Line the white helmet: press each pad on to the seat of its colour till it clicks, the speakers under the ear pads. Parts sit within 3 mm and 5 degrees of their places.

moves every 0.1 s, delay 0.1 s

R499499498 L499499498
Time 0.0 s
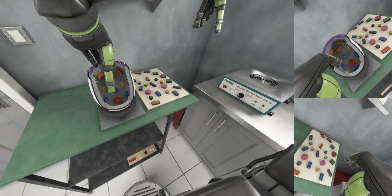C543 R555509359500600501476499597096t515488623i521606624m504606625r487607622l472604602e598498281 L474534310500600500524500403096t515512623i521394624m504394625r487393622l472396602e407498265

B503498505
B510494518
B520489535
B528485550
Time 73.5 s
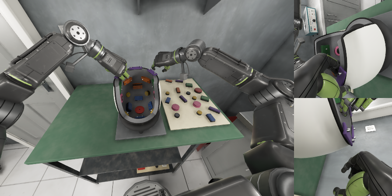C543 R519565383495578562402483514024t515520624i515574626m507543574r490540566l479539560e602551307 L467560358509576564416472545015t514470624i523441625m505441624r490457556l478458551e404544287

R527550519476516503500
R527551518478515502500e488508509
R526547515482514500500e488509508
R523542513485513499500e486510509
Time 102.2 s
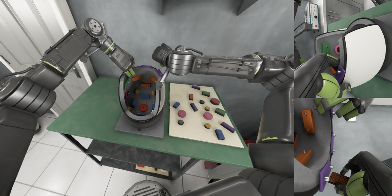C543 R520547373537548580421471554012t515528624i515565625m507545564r490542558l479541552e598531307 L476560368524578557428474565015t517466624i526435625m511436624r490457555l478458551e423540295

R474491477507486470500t501509498i501492498e483479503
R476495478506487470500t501512497i502489497r500501499l500500499e482480503
R478499478506487469500t501513497i502488497m500500499e481481502
R480504480505488469500r499501498l500501499e480481501
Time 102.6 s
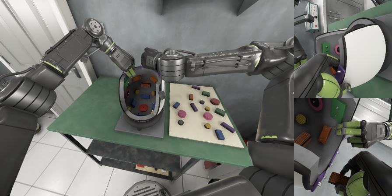C543 R509543364535521591406507534011t515529624i516565625m507545564r490543558l479541552e590521308 L477561368524578557428474565015t517466624i526435625m511436624r490457555l478458551e423540295

R482508481503489469500e478481500
R485513483501490468500m500500499e477482500
R488517485500491467500t501511497i501489497
R490519489499492468500t501510497i501490497 Lt510450464i493526488
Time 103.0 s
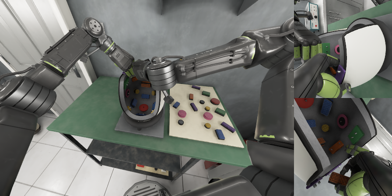C543 R501547357525502597417551521011t515529624i516565625m507545563r489543556l478542551e581513308 L476560368524578557428474565015t517466624i527435625m511436624r490457555l478458551e423540295

R491522492499492469500t501509498
R492524496499493469500t501510498
R491525501499493468500t501513497i501488497e466491503
R490526505499493468500t502516496i502486496 Lt507448464i488526488m494520491
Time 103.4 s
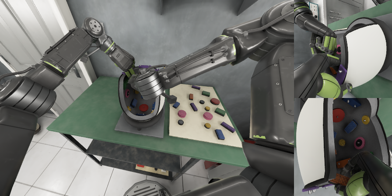C543 R497558355513494599449585512011t515528624i515564625m507545563r489543556l478542551e570508309 L477560368524578557428474565016t520468624i532437625m511437624r490457555l478458551e423540295

R489525507500493470500t501517495i502484495
R489523509500494474500
R490519510501494478500 Lt510449464i497525489m495521490
R492514510501495484500t501514496i502486496e482512508
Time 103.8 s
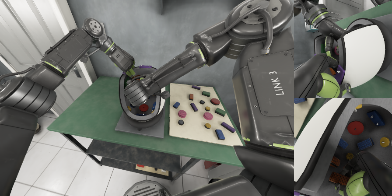C543 R492569359500491600489599509010t515529624i515565625m507545563r489543556l478542551e555507311 L477561368524579557429474565015t516466624i521436625m509436624r490457555l478458551e424540295

R494507509501497490500t501513496i502487496e490514508
R496503507501499495500t501508498i501492498l500500499e496510506
Rt501505499i501495499m500500501l500499500
Rm500500502r500499501l501499501
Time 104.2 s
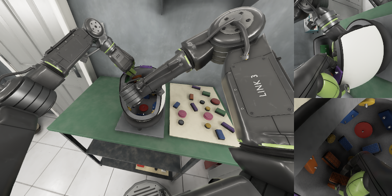C543 R489572363495490599502599511011t515529624i515565625m507545563r489543556l478542551e549511314 L476561368524579557430474566015t513466624i516436624m500436624r490457555l478458551e424540295

Ri501494499r500499502l501499502
hold
Lt513449464m505521490
Rt500506499m500499501
R502499499
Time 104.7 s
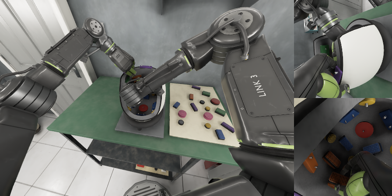C543 R489572363495489599502599511012t516528624i515565626m507545565r490542558l478541553e549511314 L476561368523579557430474566015t513466624i516436624m502436625r490457555l478458551e424540295

R503500499t500505499i501495499m500499502r500500501l501500501
Rr500499502
Rm499500502l500500502
hold
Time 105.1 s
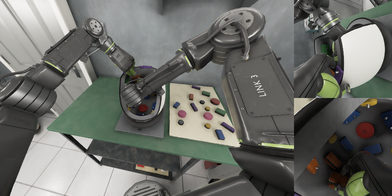C543 R489572363495489599502599511011t515528625i516565626m507544566r490542559l479541553e549511314 L477561368524579557429474566015t514466624i517436624m506436625r490457555l478458551e424540295

R500498499500499501500
R499498500499497504500 Lt510449464
R499498502498496507500
R499498502499497505500
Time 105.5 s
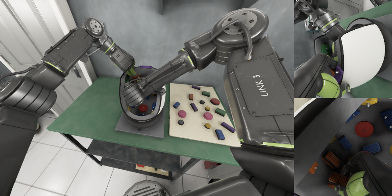C543 R489572364492490599498600510011t515528625i516565626m506544567r490541560l478541555e551511314 L477561368524579557429474566015t514466624i517436624m506436625r490457555l478458551e424540295

R499498502
R498498502
R498498502
R497498502
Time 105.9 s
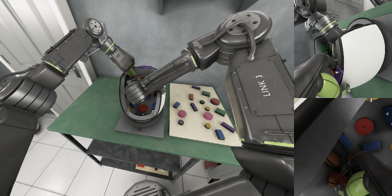C543 R488572365491491599495599509011t515528625i516565626m506544567r490541560l478541555e553512314 L477561368524579557429474565015t514466624i517436624m506436625r490457555l478458551e424540295

R497498502
hold
R499498501
Rt500507498i500492498r500501499l501500499
Rt500508498i501491498m500501498r500501498l501500498
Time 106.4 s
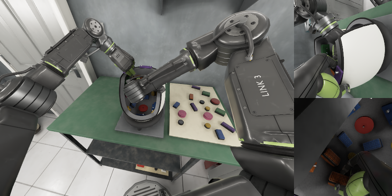C543 R487572366491491599495599509011t516529624i516565626m506544567r490541560l478541555e553512315 L476561368524579557429474565015t514466624i517436624m506436625r490457555l478458551e424540295

Rt501514496i502485495 Lt510450465i502526489m499522489
R499497501t502531488i505469487m500500499
R499496502500500500500t505546474i509455472 Lt508449465i499524490m497523489
R499494503t507550468i510451466m500500499r500501499l500501499 L500503495t503449465i493518492m493523488
R498493503t507550469i511451466m500501498r500501498 L501503494
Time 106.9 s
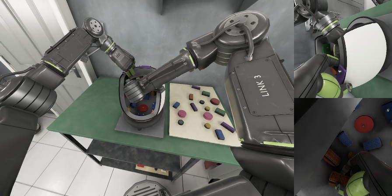C543 R487572366491491599495600508009t516531624i516565625m506544566r490542558l479541553e552512314 L477560368524578557428474565015t519467624i528437625m511437624r490457555l478458551e424540295

R497493504t506546471i511449465l500501498 L504501494t507449465i498523490m497522489
R497493506t506542474i512445465m500501498 L505502494i496521491
R496494507t505540475i512444464 L505502493
R495495508 L506502493
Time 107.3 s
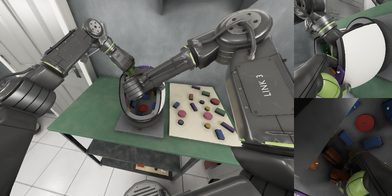C543 R487570367491492599495600508005t517538621i515572624m506545564r490543557l478542551e553511314 L476561368523578558428474564015t516467624i523437625m509437624r490457555l478458551e423540295

Rt506541473i512444468 Lt507449466i498524489m496522487
hold
L506502494
Lt505446465i491520491m497518490
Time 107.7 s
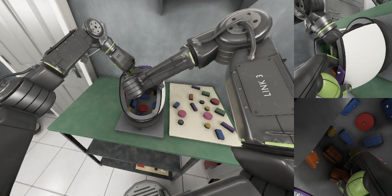C543 R486569368491492599496600508004t517540621i515573624m506545563r490543556l478542551e552511315 L477561368523578558428474564015t519470625i529439624m508440623r490457555l478458551e423541296

Rt504531482i508453481
R499498501t501511495i502483497 L501502496
R501498496500499500500t500499500i500501500 L500500499
R501499497t500499500 Li496522490
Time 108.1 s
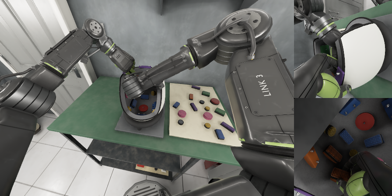C543 R486569367491492599496600508005t517539621i515573624m506545563r490543556l478542551e553511314 L477561368523578558428474564015t516469624i524438624m503440623r490457555l478458551e423541296

R501501498 Lm502520489
R501504497i500499500
R501505496t500502499
R506503491t498493502i500498501m500498511r500497510l501497509
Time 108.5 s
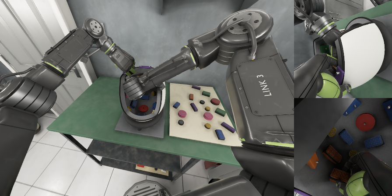C543 R487570367490492599496600508010t517535622i515575624m506545563r490543556l478542551e553512314 L477561368524579557429474565015t517468624i525437624m500438623r490457555l478458551e424540295

R512498486498499500500t498487502i500497501m500499509r500498507l501498506 Lt506448466i495524489m505521488
R518485488496497500500t498486502
R522472493494495501500t499491501m500500503r500500502l500500502
R521467496492495505500t500498500m500500502r500500502e544487482 Lt503448466m500520490
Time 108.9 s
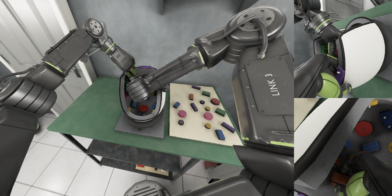C543 R491569363488495599496600504020t515524624i515573625m506544572r490541564l479540557e560509312 L477561368524579557429474565015t518468624i528437624m505439623r490457555l478458551e424540295

R519466499492497510500e544492482 Lt501458478i493519492m499515493
R518468502492501514500m500500501r500500501l500500501 Lt499484495i497506498m499505498
R518470504491504518500m500500501 Lt500501500i500499500m499499500
R521471506489506522500 Lt501503500i502497500m500497500
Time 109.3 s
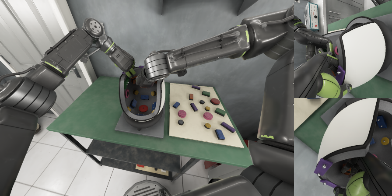C543 R500555362484505599482598492022t515521624i515573625m506544573r490540565l479539559e579506304 L477561368524579557428474565016t518469624i526437625m505438623r490457555l478458551e423540295

R524473508488508525500 Lt501504499i502495500m500495500
R528478510486510526500 Lt499515499i501484500m500484501r500502504l501502502
R531485511484513526500 Lt497515499i498488501m500488502r500501503l501503503
R535496512483515524500e526519490 Lt497510500i497493501r500502507l500501504
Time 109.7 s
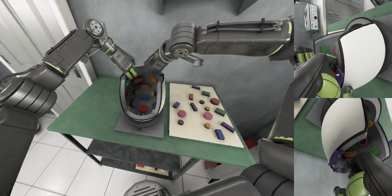C543 R511544366491519598446582479021t515522624i515573625m506543574r490540566l478539559e595513299 L477561368524579557429474566030t519476624i529431625m506432623r490457556l478459551e423541296

R539506512482515521500e523519490 Lt498501500i496500500m501499501r500501504l500501503
R541516512481516517500 Lt499497500i497501500
R543525511480516515500 L499498497r500500502l500500502
R542532510481516513500 L497492492501499500500t499498500r500500502l501500502
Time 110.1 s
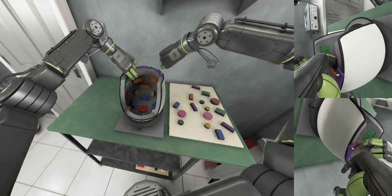C543 R528548372502545590418552476021t515522624i515573625m506543574r490540566l478539559e606522294 L477561368524579557429474566046t516485624i525424625m506424625r490459562l478461556e423541296

R542538510482516512500 L496486487501498500500m500499500r500500502
R541540509484516511500e512520494 L494482484501498500500r500500502l501500502
R540541509486517511500e511517493 L494482484499497500500r500500502l500500502
R539542509487517511500 L497487485495490501500
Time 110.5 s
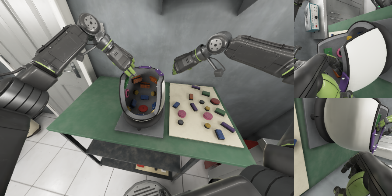C543 R548565376510569572405529486021t515522624i515573625m506544574r490540566l478539559e613532291 L475556363522578558428473564044t515483624i524424625m507424625r490459564l479461558e418539293

R539543509489516510500 L499492486491483503500
R539544510491517510500 L500494485488479504500
R538543510492517510500 L500493484487476504500e500485496
R534540508494515509500 L500494484488476504500
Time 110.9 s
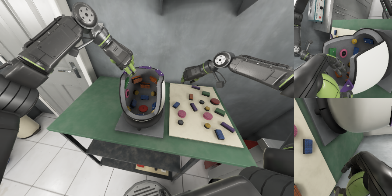C543 R565586381514582555401511508021t515522624i515573625m506544574r490540566l478539559e617540288 L474553357507586551416477549044t515483624i524424625m507423625r490459566l479461559e416536292

R530537506496514507500e502509498 L499494485489478503500
R524531505498512505500 L498495487490482503500
R518525504499509503500 L498496490492485502500
R510520501499505502500 L499499493495490501500
